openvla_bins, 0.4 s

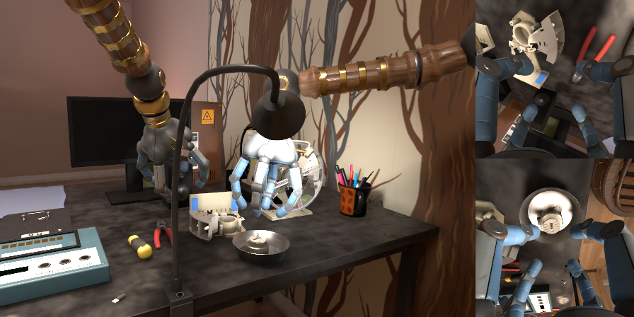R 56 112 786, -17 98 6, -30 0 -96, 70, tips 0 -45 179, 45 0 179, 0 45 179, -45 0 179. L -156 58 864, 13 78 61, -16 62 -77, 94, tips 0 57 178, 57 0 179, 0 -57 179, -56 0 178. Camera 383, 3 -98 -19

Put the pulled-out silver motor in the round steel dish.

132 114 127 128 128 128 91 128 128 128 128 128 128 128 128 128 128 128 128 128 128 128 128 128 128 123 128 128 128 128 128 128 128 128 128 128 128 128
